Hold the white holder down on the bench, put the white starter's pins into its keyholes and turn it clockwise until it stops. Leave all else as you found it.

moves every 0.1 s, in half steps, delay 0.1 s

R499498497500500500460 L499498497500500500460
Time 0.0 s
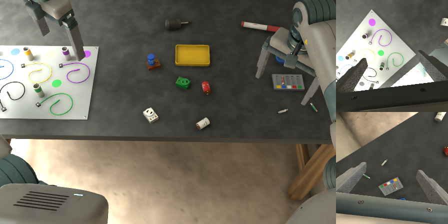C559 R573709390500600500422500563128e583661307 L426690413500600500578500437128e348646388

R488500492504508502460 L512502495499500502460
R472502484506522505460 L529508487497502505460e531482518
R458506477511534510460 L552514481496504509460e555478534
R452506476512540512468 L571518475493506510470e573476543
R450506475512540512500 L580522473490506511500
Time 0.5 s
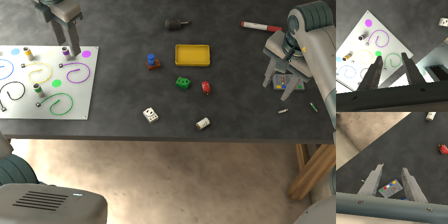C559 R568710387497600504432495573044e586663304 L432692411496600498577502436041e353643390

R447506476511540514500 L586522471490506511500
R446506473511540514500 L586520471490506511500
R446506473510540516500 L586518471491506509500
R448504474510540516500 L588518472491506509500e606458526
R448504474509540518500 L588518472491504509500
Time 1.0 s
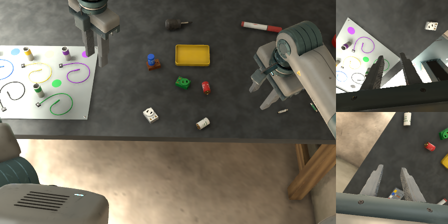C559 R556712383491598515458482589044e593667297 L451697405487599491573503432041e373634398

R448506474508538520500 L588518472493504510500
R448506474506538519500 L588518472493504510500
R447506476505538521500 L588516470491506509500
R447506476505538521500 L588516472491506509500e618488514
R448506474505538521500 L588518472491506509500e618492509
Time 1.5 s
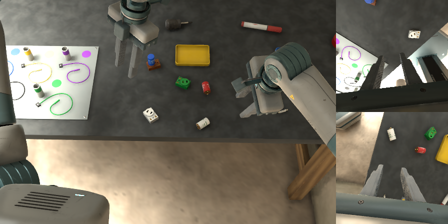C559 R545713378484595525489473596044e597671291 L470701399478597485570505429041e397628402

R448506474505538521500 L588518472491504509500e618498505
R448506474505538522500 L588518472491504509500e619506503
R447506476504538524500 L588518472491504509500e618514500
R447506476504536524500 L588520472491506509500e617518498
R447506476504536524500 L586522471491506509500e616524495
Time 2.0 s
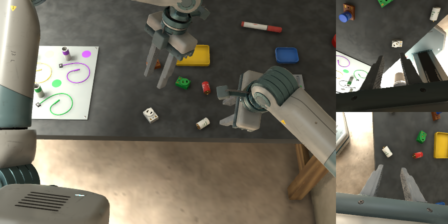C559 R533715373477591534522470593044e600676287 L489705393470593480567505426041e423627403

R447506476503536526500 L583522472488506510500e616530491
R447506476502534528500 L583524472488506510500
R447506476502534528500 L583528472488506512500
R447506476502534528500 L581532471488506512500
R445506475502534528500 L578536469488506512500
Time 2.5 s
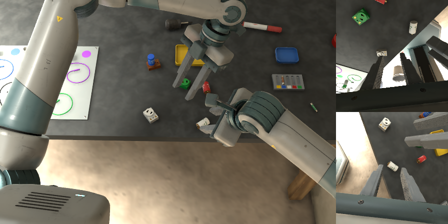C559 R522717369471585544552476582044e601682284 L508711387461588473563504423041e448634400

R445506475499532529500 L573542469487506513500e615564470
R445506475499532529500 L564548469484506514500e610572467
R447506476498532530500 L554556473483508516500e601584467
R446506478500532531500 L536556477484508514500e582584474
R446504478500530531500 L518552482485506513500e559572480
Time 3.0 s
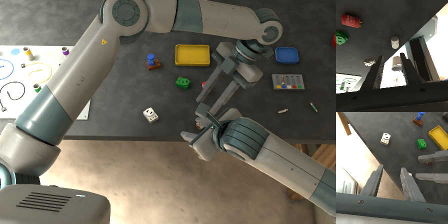C559 R511719364465578552575489566044e601689284 L523721381450579465559502419041e472648394

R456504480499522524500 L504538488489504508500
hold
R488500496499504506500
hold
hold
